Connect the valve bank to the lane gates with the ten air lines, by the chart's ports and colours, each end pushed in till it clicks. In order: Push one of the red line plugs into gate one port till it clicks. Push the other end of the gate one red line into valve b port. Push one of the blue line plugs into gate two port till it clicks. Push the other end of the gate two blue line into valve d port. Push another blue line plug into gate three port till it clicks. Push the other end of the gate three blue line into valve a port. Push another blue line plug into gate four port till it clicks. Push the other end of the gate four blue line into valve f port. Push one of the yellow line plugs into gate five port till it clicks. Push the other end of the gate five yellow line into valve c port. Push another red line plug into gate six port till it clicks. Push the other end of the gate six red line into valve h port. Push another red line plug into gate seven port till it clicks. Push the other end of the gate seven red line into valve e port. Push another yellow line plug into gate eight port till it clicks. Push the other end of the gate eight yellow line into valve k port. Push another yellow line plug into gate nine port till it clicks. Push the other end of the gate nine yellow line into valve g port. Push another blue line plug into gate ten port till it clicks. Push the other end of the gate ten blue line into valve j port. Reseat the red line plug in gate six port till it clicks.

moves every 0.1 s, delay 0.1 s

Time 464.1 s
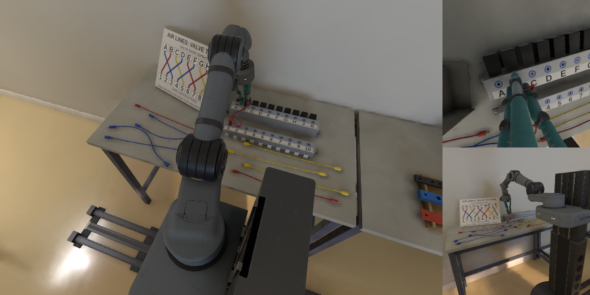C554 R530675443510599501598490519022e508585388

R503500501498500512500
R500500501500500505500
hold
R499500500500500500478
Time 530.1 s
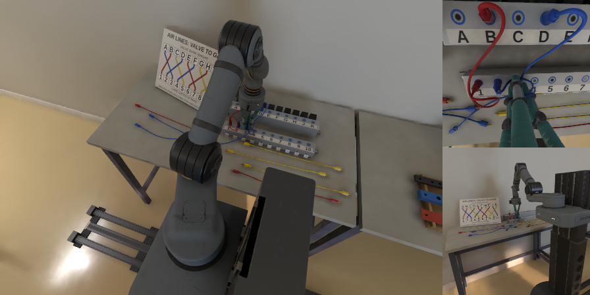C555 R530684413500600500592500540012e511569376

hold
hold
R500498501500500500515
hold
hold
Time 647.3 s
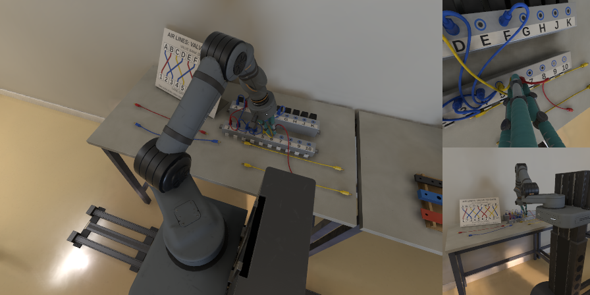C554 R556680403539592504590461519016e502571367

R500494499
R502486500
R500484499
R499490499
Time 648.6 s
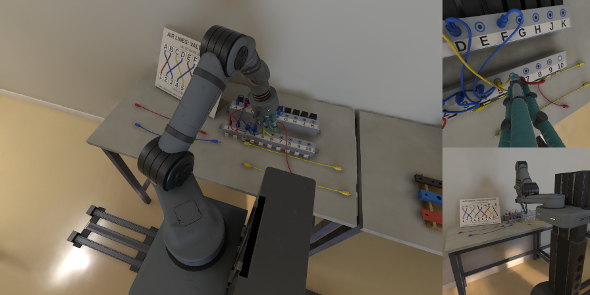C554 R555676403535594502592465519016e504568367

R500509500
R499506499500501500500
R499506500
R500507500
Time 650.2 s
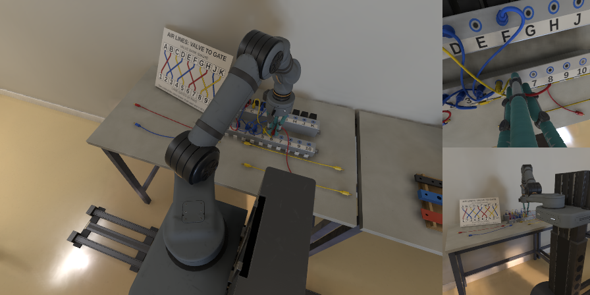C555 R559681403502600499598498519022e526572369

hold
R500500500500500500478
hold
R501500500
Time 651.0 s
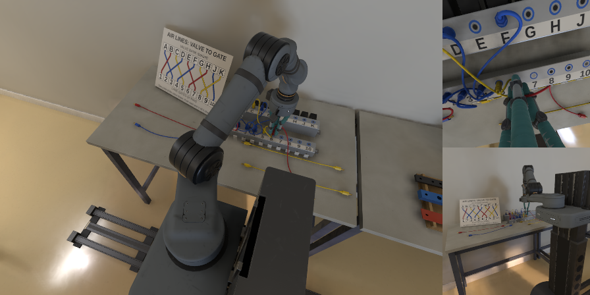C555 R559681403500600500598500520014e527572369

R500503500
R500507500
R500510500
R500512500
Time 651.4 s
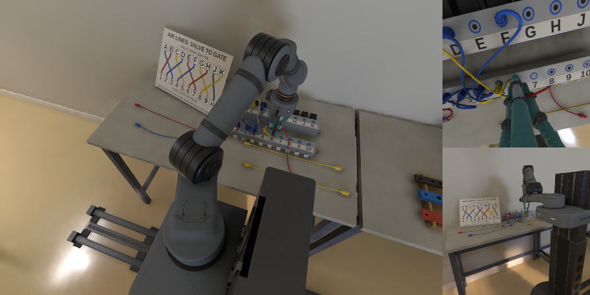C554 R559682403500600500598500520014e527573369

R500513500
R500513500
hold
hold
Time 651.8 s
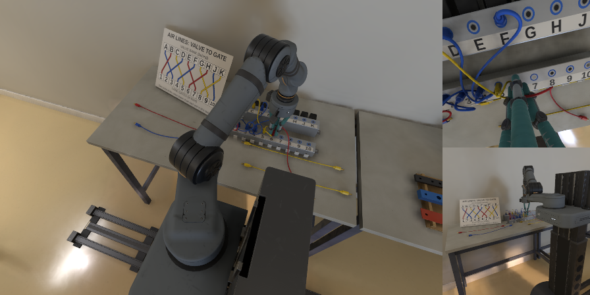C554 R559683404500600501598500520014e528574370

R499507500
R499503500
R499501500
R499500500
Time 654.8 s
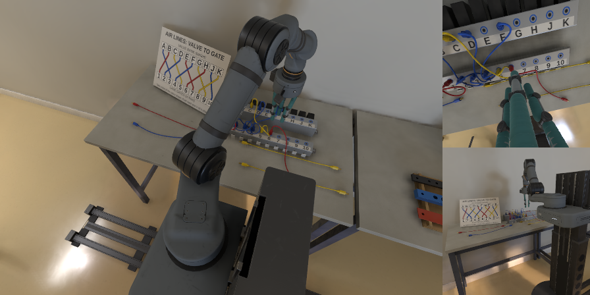C555 R559659403501600500598499520030e526562362

B444500501
B440500501
B439500500
B440500500
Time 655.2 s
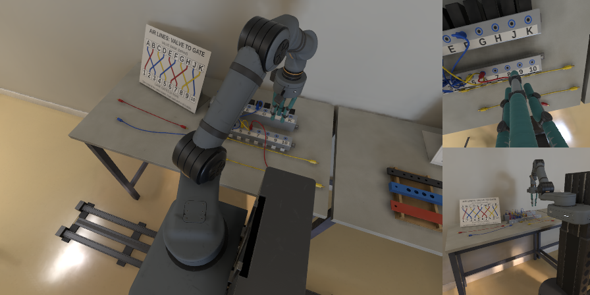C555 R559659403500600500598500519030e526562362

B445500500
B454500501
B465500501
B477501500
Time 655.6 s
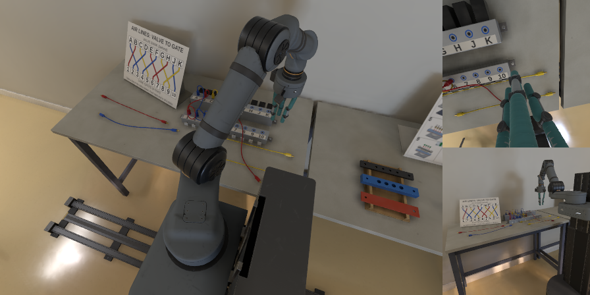C554 R558659403500600500598500519030e523562363

B490500500
hold
hold
hold
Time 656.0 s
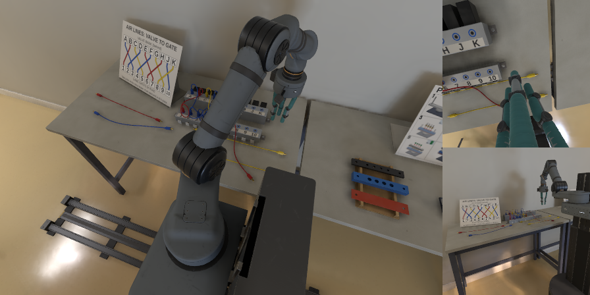C555 R559659403500600500598500520030e522562363

hold
hold
hold
hold
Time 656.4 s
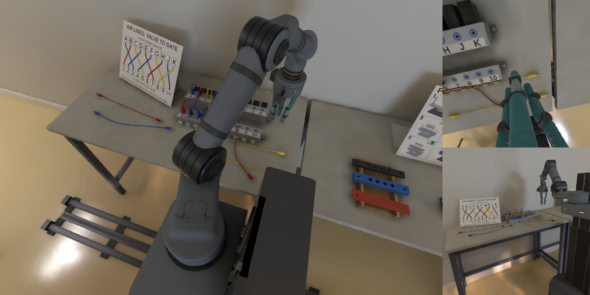C554 R559659403500600500598500519030e522562363

hold
hold
R498500498496494501500
R496500497492487503500
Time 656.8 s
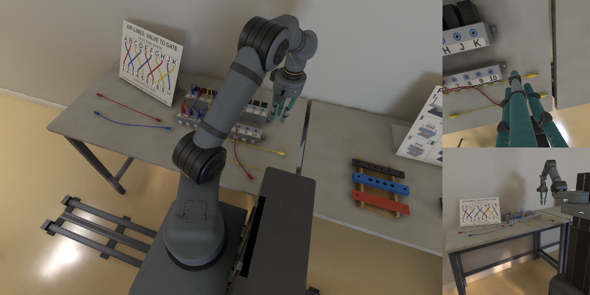C554 R558659403500600499598500521030e523562364

R495501496490485504500
R494502494490485504500
R492502493490484503500
R490501492490484503500
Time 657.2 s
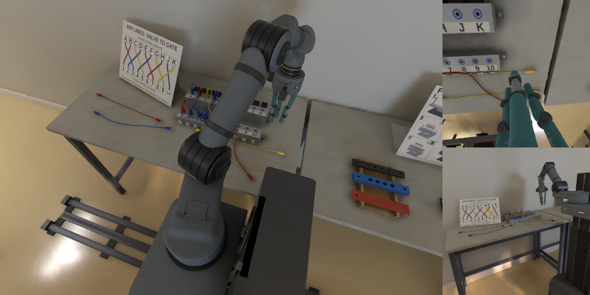C555 R556659400497599484590510542030e525567369

R489502492490485504500
R489503491490485504500
R488503490490485503500
R486503489490485503500
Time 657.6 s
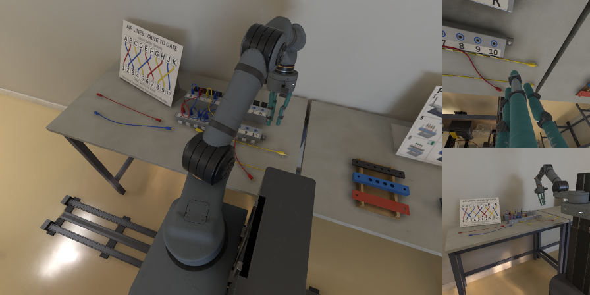C555 R551660397497595468577522560030e523570374

R485504488489485503500
R486504488489485503500
R485504488490485504500
R484505487490485504500
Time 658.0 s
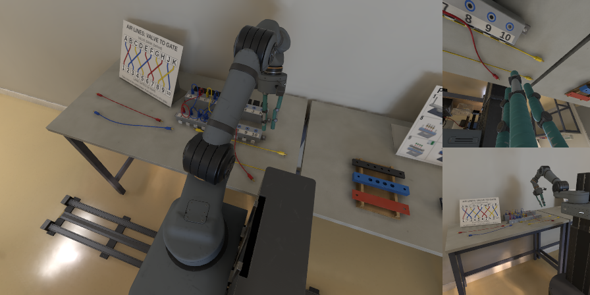C555 R545662392502588453560536571030e519573378

R484505487490485503500
R483506487490485503500
R484506486490485503500
R484507486490485503500
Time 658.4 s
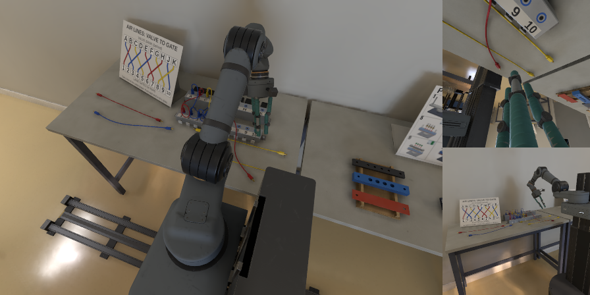C555 R538664386510581442541550577030e512575382

R484507487490485503500
R485508487489485504500
R485509487489485504500
R486509487490485503500
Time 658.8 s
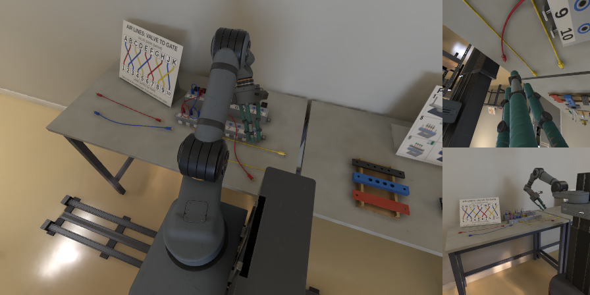C554 R531668380520572433520564574030e503578386

R486509487490485503500
R487509488490486503500
R489511489490485504500
R490511490491485504500
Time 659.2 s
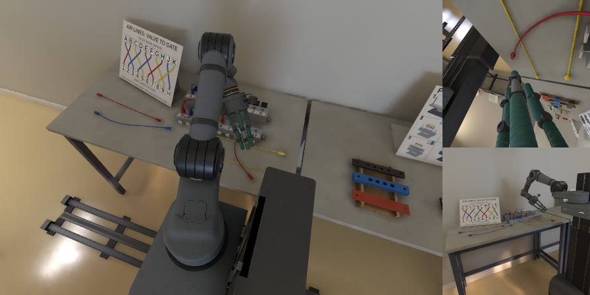C554 R525672375533562429500575566030e494583390

R491512490491485503500
R492512490490485503500
R493513492490485504500
R495514493491485504500
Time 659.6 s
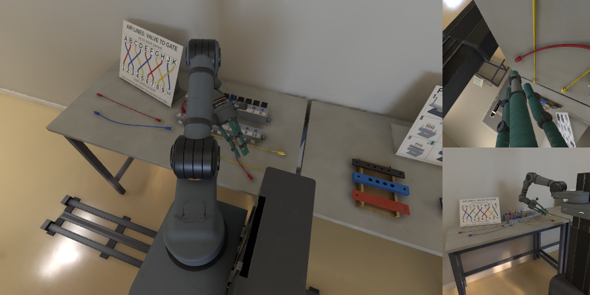C554 R521677370547553429482584551030e484589392

R498518492491487503500
R499520492493489502500
R500513496496494502500
R500504499
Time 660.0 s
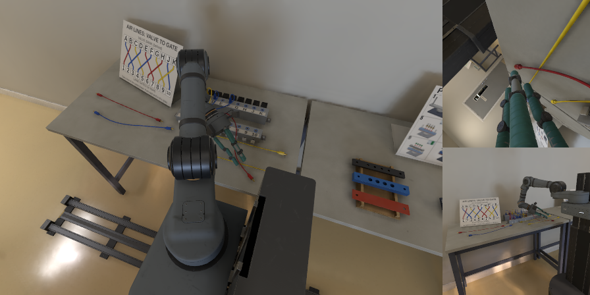C555 R520685367558547433470589536030e478597394

hold
R501500500501500500500
R500500500
hold
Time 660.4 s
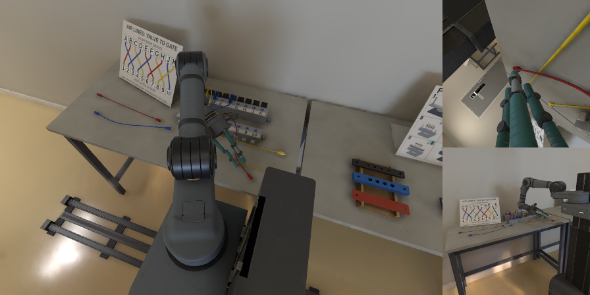C554 R520686367558547433469588536030e478597394

hold
hold
R511505488501505501500
R522510476501509501500
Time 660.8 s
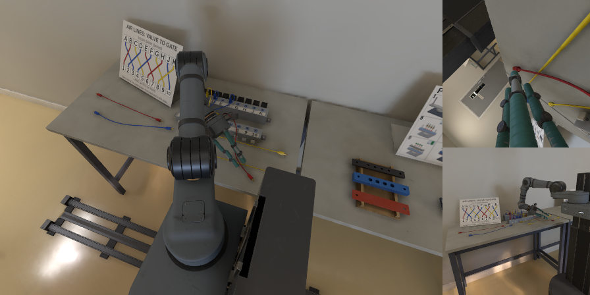C555 R522686365556548432470588537030e481597394

R523512476501507501500
R515513483501503501496
R506511492
R501508498
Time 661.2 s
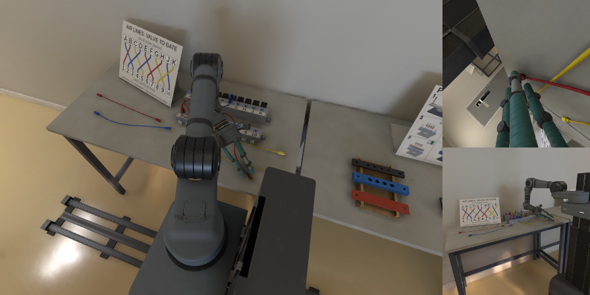C554 R529692357550549429471587540027e490599394

R500505500
hold
hold
R500501501500500500495
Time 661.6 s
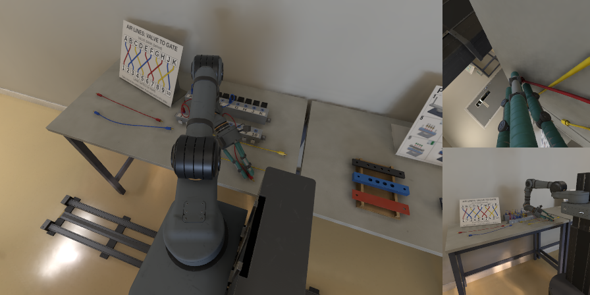C554 R529693357551549429472587540026e490600395

R500502501
hold
R500501500
R500501500501500501479
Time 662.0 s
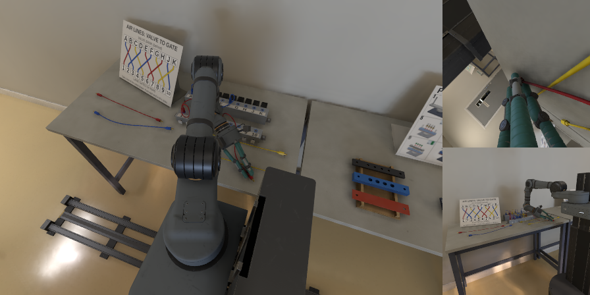C554 R529693357551549429472587540021e490601395

hold
R500501500500500500500
hold
hold
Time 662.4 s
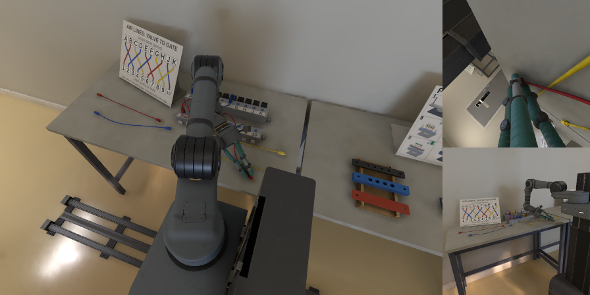C555 R529693357551549429472587540018e490601395

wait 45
R500499500
R500494500
R500488500
R500481500
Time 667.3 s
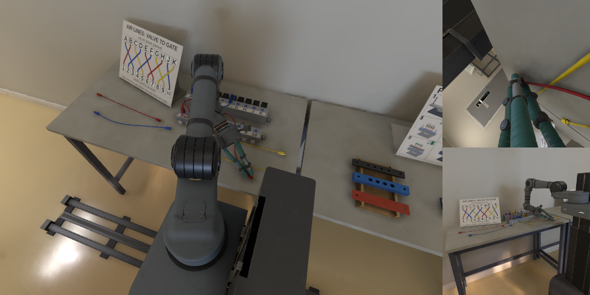C555 R529690357550549429471587540018e490598394

R500478500
R500485500
hold
hold
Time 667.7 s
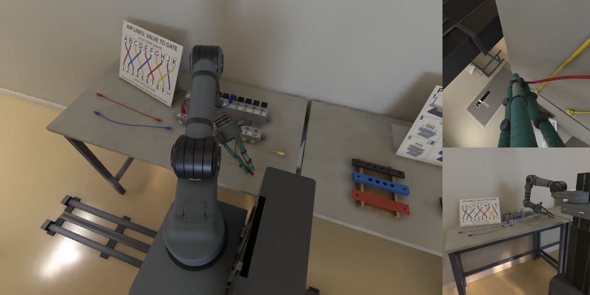C554 R529684357550549429472587540018e490592393

hold
hold
hold
R490486509504503499500
R481473518507507497500
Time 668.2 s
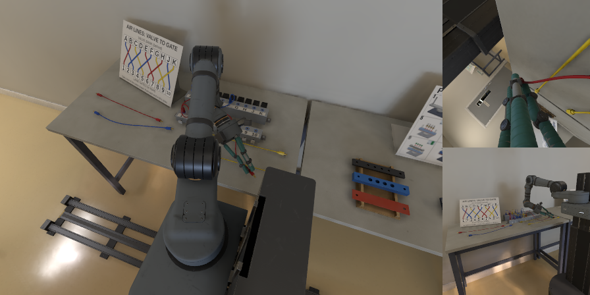C555 R528684357550549429472587541018e489590392

R475474522510510496500
R474482522512512494500
R474488523513513494500
R473490524513513494500
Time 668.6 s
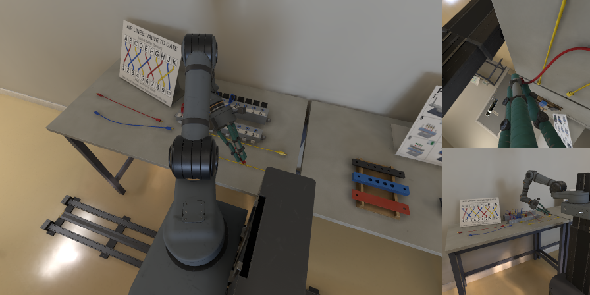C554 R518674367543558431486580559018e484579388

R473491524513513494500
R473491524513512495500
R473492524513512495500
R473492524513513495500
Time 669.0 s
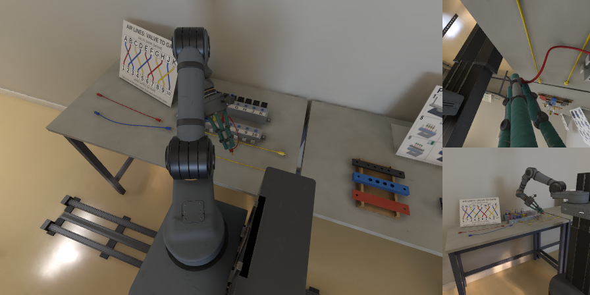C555 R506669378536568437505567574018e479575386

R473492524513513495500
R473493524513512494500
R473493524513512494500
R474492525514512495500
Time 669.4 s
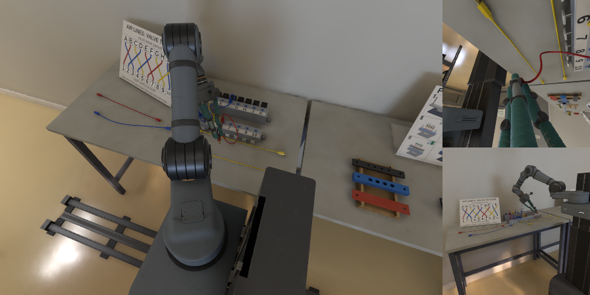C554 R493666389531577445525549583018e473572384

R476492526514512495500
R477492527513512495500
R478492529513512495500
R481492531514512494500
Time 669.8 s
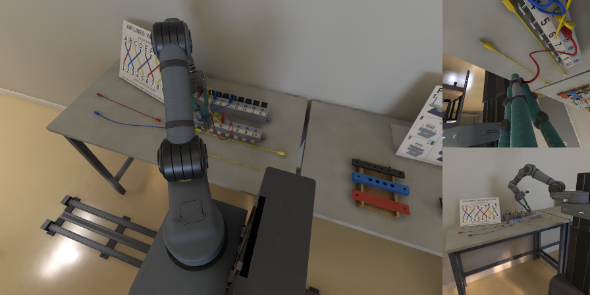C554 R483662401528585456545529585018e468571383

R487492533514512494500
R493493534513512495500
R503494535514512495500
R511495534514512495500
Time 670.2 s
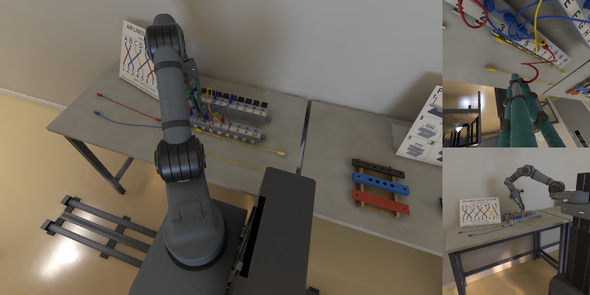C554 R478658416529590469562507578018e465574384

R519495531514512494500
R525496527514512494500
R529498523514512494500
R532498520514512494500
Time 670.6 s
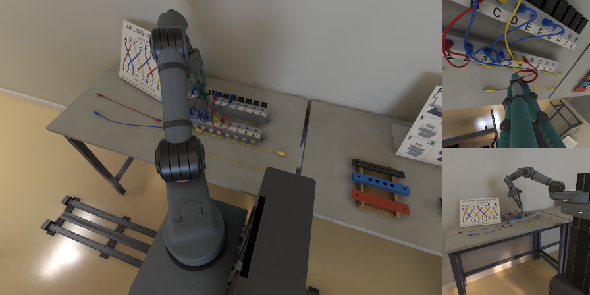C555 R487657428532593482576486564018e470575385

R533499516514512494500
R534500514514512494500
R535501512513511494500
R535501512513511494500
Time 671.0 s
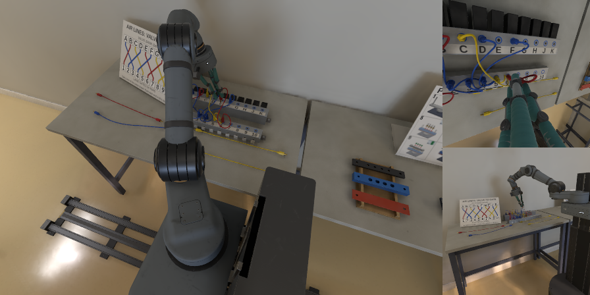C554 R502656435538592494584468544018e475572383

R537503512514512494500
R538505511513512494500
R539512511510508496500
R538520511506505497500e522511508
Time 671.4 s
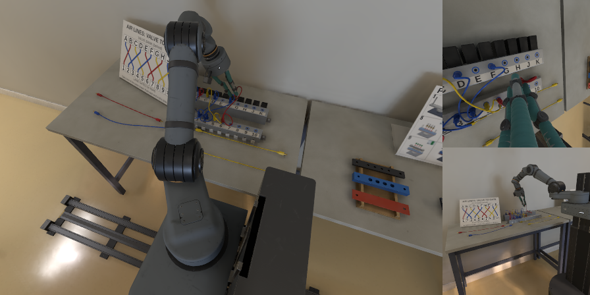C554 R518658440546589505586455521018e480572383

R527524507e518513509
R513522504501500500500e508512506
R502512501
hold
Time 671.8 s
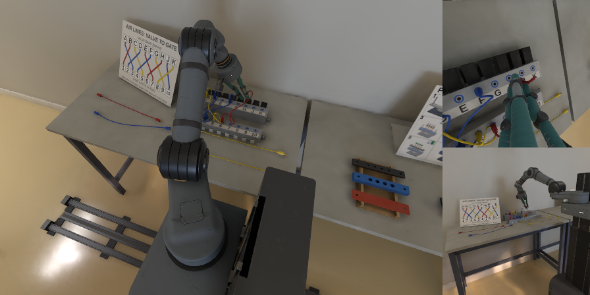C555 R528668443547588506586453517018e485577386

hold
hold
hold
hold
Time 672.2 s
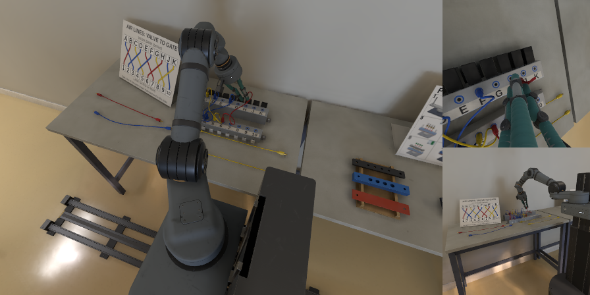C555 R528668443547588507586453517018e485577386

hold
hold
R500500501
hold
